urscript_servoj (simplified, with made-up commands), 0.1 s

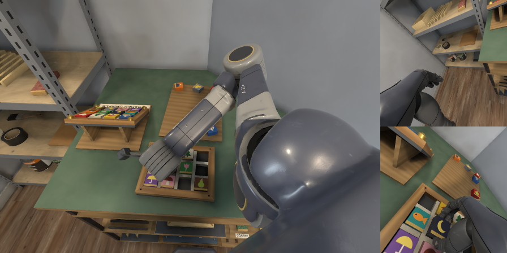R joints 43 88 -116 128 47 -99 142, 360 -211 49, 0 3 -100, 65 -76 -2, 38, tips 15 19 124, 23 71 126, 7 72 125, -10 43 56, -22 42 51. L joints 88 63 -55 126 69 -99 20, 373 341 204, 0 0 -100, -100 0 0, 96, tips 15 12 123, 21 -106 124, 4 -106 125, -13 -107 122, -28 -104 102. Torso joints 582. Base. Head -43 49. Camera 90 -53 590, 48 -45 -76, -68 -73 0
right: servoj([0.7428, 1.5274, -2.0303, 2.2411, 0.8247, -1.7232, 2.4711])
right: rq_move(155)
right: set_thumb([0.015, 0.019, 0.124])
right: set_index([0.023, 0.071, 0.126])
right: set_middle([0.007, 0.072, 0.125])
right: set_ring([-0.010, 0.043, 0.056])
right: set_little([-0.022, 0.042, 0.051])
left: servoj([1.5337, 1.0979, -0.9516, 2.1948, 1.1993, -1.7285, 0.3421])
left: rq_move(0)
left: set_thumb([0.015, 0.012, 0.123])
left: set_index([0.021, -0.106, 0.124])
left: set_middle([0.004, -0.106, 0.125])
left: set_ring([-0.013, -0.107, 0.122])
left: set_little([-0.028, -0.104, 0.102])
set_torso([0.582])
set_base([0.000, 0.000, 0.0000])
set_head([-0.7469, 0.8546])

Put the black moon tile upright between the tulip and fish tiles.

right: servoj([0.7380, 1.5159, -2.0448, 2.2336, 0.8094, -1.7198, 2.4772])
right: rq_move(195)
right: set_thumb([0.016, 0.031, 0.122])
right: set_index([0.023, 0.064, 0.124])
right: set_middle([0.006, 0.067, 0.123])
right: set_little([-0.021, 0.042, 0.051])
set_base([0.000, 0.000, 0.0002])
set_head([-0.7445, 0.8551])
